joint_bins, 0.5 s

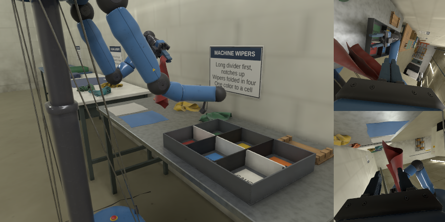R joints 8 20 61 79 -109 -102, 493 -64 217, -23 97 -12, -97 -23 0, 46. L joints 1 15 122 63 -112 -138, 468 37 400, 7 -83 -56, 4 -56 83, 6. Torso joints 816. Base. Camera -264 -1117 512, 50 82 -29, 85 -53 -5

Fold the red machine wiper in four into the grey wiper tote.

103 140 100 127 125 112 123 128 128 128 128 128 128 0 128 128 128 128
